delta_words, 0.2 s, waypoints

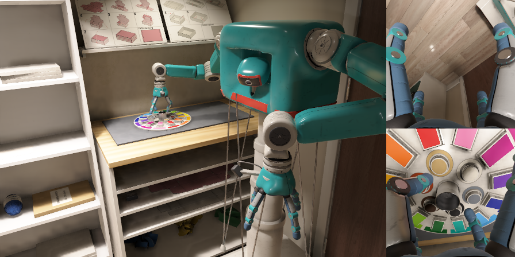R -188 466 1556, -1 100 1, -86 -1 52, 64, tips 0 -39 124, 91 0 112, 0 38 124, -92 0 112. L 171 442 581, 0 100 0, -44 0 90, 126, tips 0 73 123, 73 0 123, 0 -73 123, -73 0 123. Base. Camera 550, -1 35 94, 100 4 0

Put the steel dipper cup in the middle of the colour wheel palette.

R right 1 up 26 near 54 tipaway 0 open 27t500487500i504500497m500514500r497500497 L right 0
